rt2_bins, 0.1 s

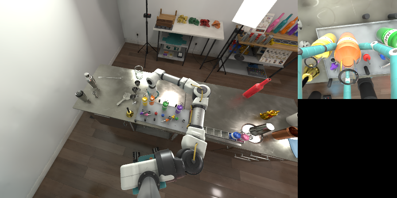R 592 -143 170, 0 0 -100, -88 -48 0, 50, tips 0 -32 199, 28 18 200, -26 14 200. Base. Camera 44 -20 1141, 49 -8 -87, -17 -98 0

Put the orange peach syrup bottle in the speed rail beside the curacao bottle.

0 128 127 148 128 128 128 204 128 128 128 128 128 128 128 128 128 128 128 128
